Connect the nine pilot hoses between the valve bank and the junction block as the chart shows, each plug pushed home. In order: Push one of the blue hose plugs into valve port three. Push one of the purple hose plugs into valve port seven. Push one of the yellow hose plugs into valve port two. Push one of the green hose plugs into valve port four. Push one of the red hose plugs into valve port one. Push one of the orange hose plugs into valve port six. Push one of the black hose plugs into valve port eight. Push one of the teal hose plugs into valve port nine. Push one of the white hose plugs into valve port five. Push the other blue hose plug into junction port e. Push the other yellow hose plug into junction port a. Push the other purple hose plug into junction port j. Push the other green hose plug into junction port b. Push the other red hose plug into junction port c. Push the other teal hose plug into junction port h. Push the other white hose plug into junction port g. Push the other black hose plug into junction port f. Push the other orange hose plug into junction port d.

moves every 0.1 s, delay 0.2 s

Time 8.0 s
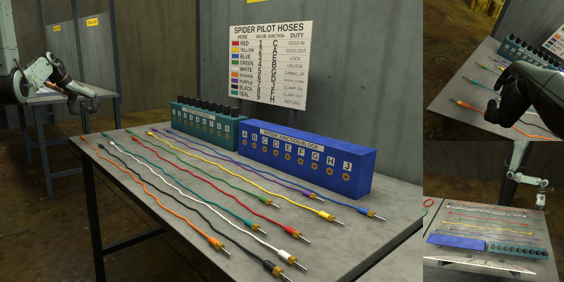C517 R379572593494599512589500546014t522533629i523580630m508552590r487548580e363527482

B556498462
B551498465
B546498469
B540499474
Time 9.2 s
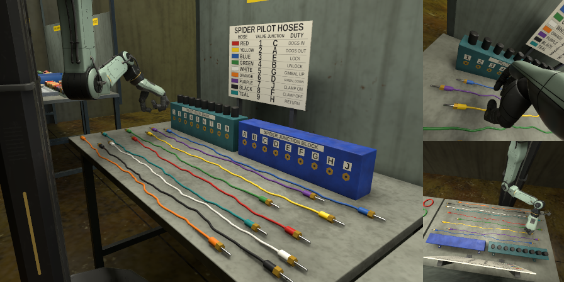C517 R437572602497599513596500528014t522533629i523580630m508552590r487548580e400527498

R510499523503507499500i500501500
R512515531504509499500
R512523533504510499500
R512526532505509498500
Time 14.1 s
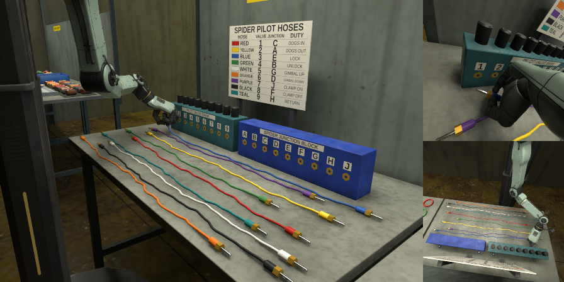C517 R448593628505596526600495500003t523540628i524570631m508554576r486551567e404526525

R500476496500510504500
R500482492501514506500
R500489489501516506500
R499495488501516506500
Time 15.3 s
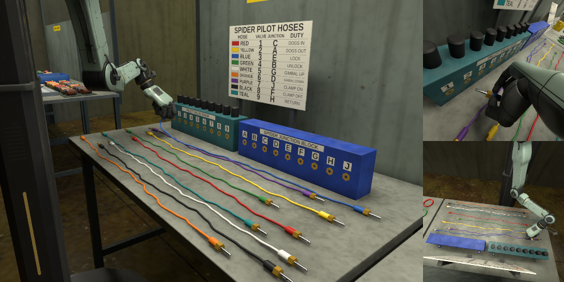C517 R447582615501596528579516441003t523540628i524570631m508554576r486551567e405525529

R499499487498516504500
R500500488498516504500
R503505491498516504500
R505510495498515504500
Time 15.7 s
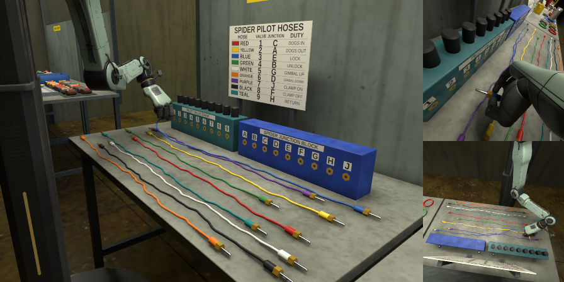C517 R447582610502596527564519426003t523540628i524570631m508554576r486551567e406524531

R507514500498512503500
R508515502499509502500
R505509503500505501500
hold
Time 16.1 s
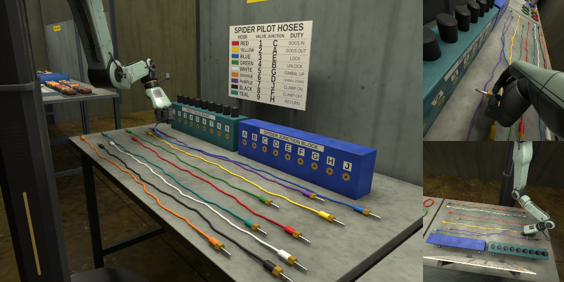C517 R449587608502597524546520414003t523540628i524570631m508554576r486551567e409522536

hold
hold
R505501503
R510503507500500499500
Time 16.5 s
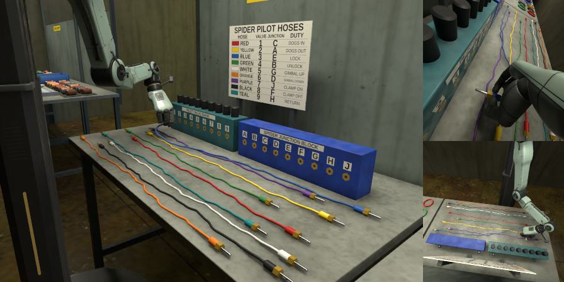C517 R450588609503597524544521413003t523540628i524570631m508554576r486551567e409522537

R514503510501499499500
R515503510501499499500
R514501509
R511500507
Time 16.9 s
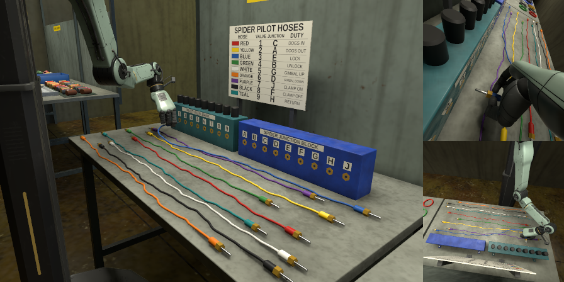C517 R456590612503597525545521413003t523540628i524570631m508554576r486551567e412521541

R508499506
R507499506
R506500505
R505500503
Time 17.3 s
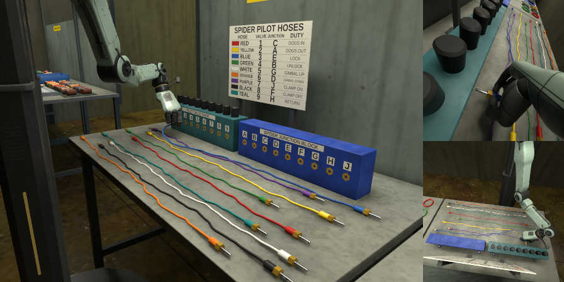C517 R459590615504597525545521413003t523540628i524570631m508554576r486551567e414519545

hold
hold
R500500500500500499500
hold
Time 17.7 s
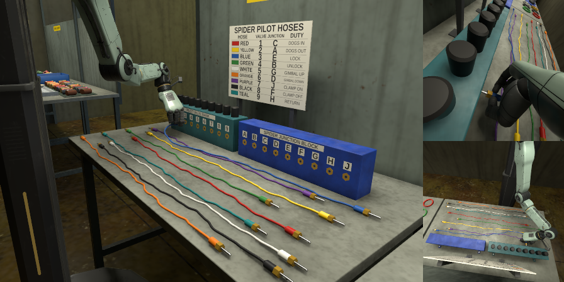C517 R461590616504597525545521413003t523540628i524570631m508554576r486551567e414518546

hold
R503499502t500508497
R506499505
R508500506i502491495
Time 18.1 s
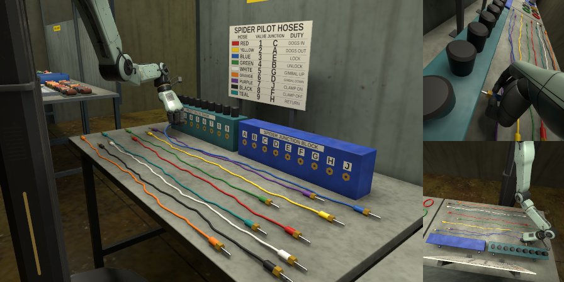C517 R461590616505597525545520413003t523540628i524570631m508554576r486551567e414518546

R508500506t501505498i501493497
Rt501502500i500498499
R501500501t502499500i500501500
R499499500
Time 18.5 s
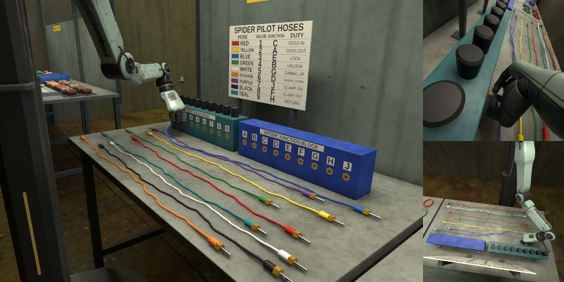C517 R464590618505597525545520413003t521540628i524570631m508554576r486551567e416517549

R497499499t501498500i500501500
R492499494500496500500t500498500i500501500
R487499489501492500500i500501500
R484499486501490499500t500501500
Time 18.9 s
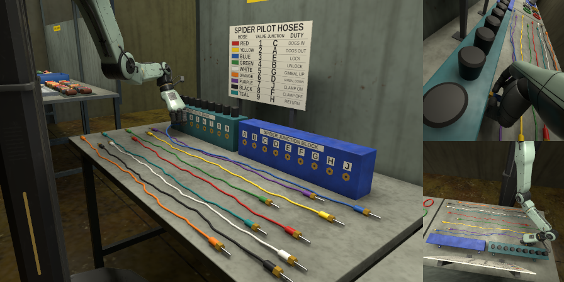C517 R463589618504597525546520413005t523538628i524572631m508554576r486551567e415518546

R485499487501491499500i500497499m500498514r501497513
R491502493501495499500t500505500i501494499
R498504499500498500500
Rt500504501i501495500m500501503
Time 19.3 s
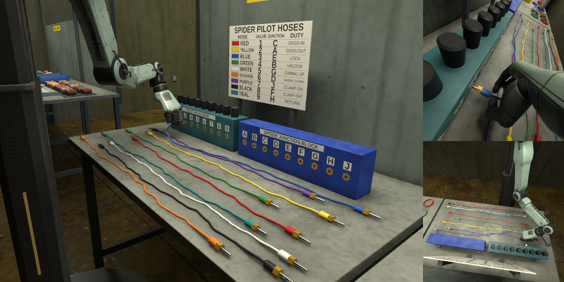C517 R457589613502596527557521421003t522539628i524571631m508552584r487549575e410522537

Rt500503500i500495500
R500499501t500503500i500495500
R499499502t500504500i501495499
Rt500504500i501495498
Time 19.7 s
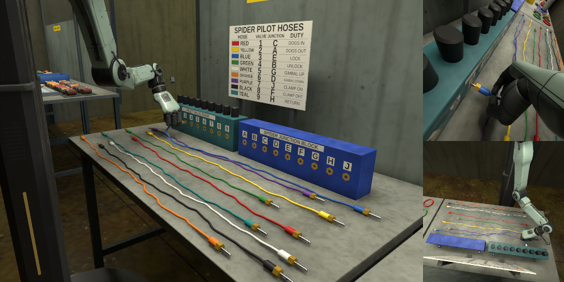C517 R457590613502596527558521421000t522544629i525565631m508552590r487548580e410522537

Rt500505500i500499499
Rt500501499i500498498
Rt501507496i502491495m500500498r500500498
R501500501t502514492i503484490m500499496r500500496
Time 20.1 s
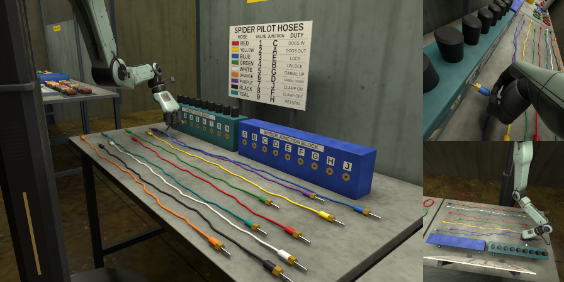C517 R456589613502596527558521421000t522546629i525565632m508552590r487548580e410522537

R504500503t503519489i504480487
R507500506m500500496r500500496
R509500508m500500496r500500497
R511500510m500500496r500500497
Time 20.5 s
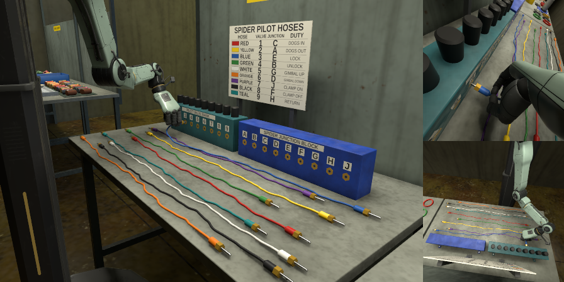C517 R457590613501596526558521421000t522547629i525565632m508552586r487548576e411522538

R512500511m500500496r500501497
R514499513m500500496r500501497
R514499513m500500496r500501497
R513499512r500501497
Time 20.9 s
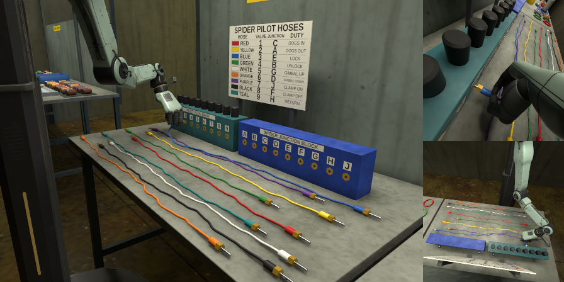C517 R459590615501597526558521421000t522547629i525565632m508552581r487549572e412520541

R512499511m500501498
R511499511r500501498
Rt504518489m500502499r499501499
Rm500501499
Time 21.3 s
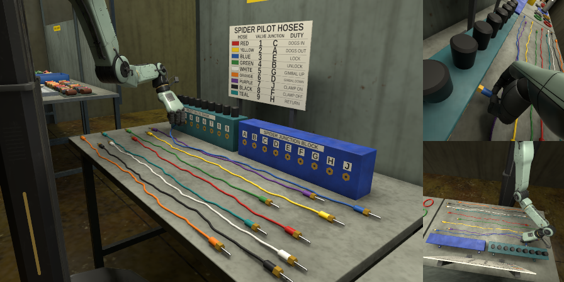C517 R461590616502597526558520421000t521547629i525565632m508553577r487551568e413520542

R509499510r500501500
R504499506t504511492i503488491m500500502r500499502
R499499502t502498498i500502497m500499509r501497507
R499500501t502489501i499511499m500499507r500499508
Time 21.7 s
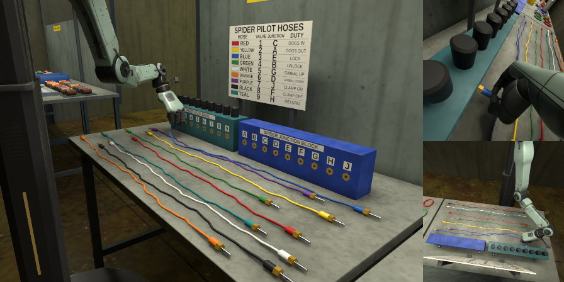C517 R461590616502596526558520421000t521547629i525565632m508554576r486552568e413520541

R500499502t502487502i499513500m500499509r500500508
R499498500m500500506r500499506
R498495498t500497500i499503500
R498492498
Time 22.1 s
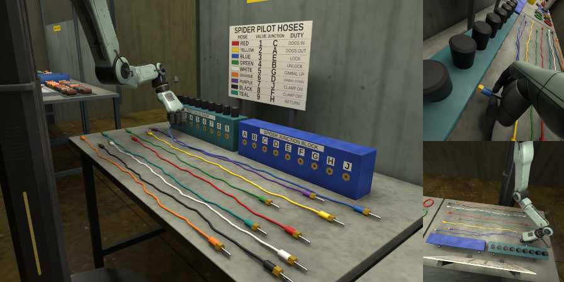C517 R460589616502596527558521421009t522536629i524577630m508552587r486550577e412521541

R498487498
R495481497500496500500
R491477497500492499500
R487481499500487499500
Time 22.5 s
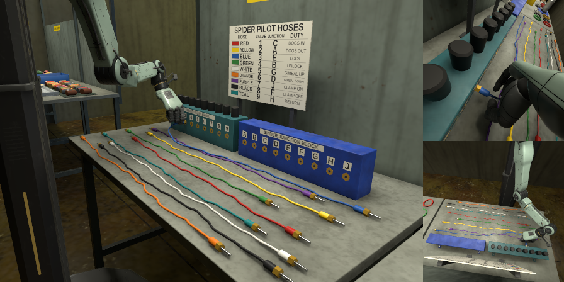C517 R459583615501596527560521422011t522535629i523578630m508553589r487548580e411521539

R486489502500484500500
R486497506500482500500
R487501509500481500500
R487503509500482500500
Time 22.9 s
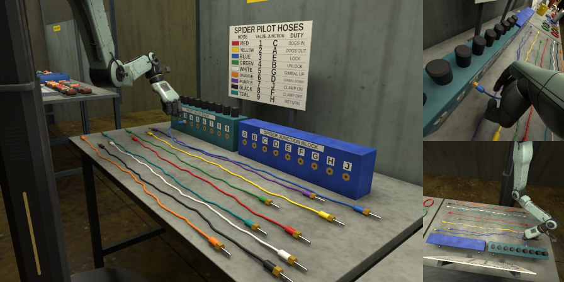C517 R453578615497596527574520435011t522535629i523578630m508553589r487548580e408523533

R487503509500482499500
R487502509500482499500
R487502508500482499500
R487503509500482498500
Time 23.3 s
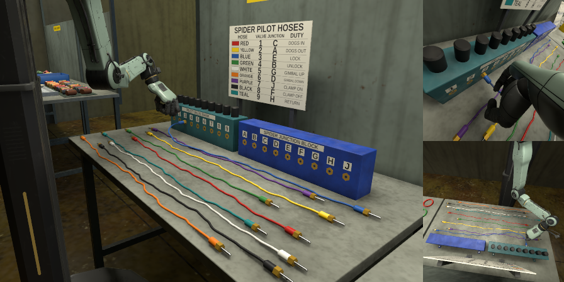C517 R447579620490597524590519462011t522535629i523578630m508553589r487548580e406524530

R487504510500482498500
R486503510500482498500
R486503509500482497500
R487503509500482497500
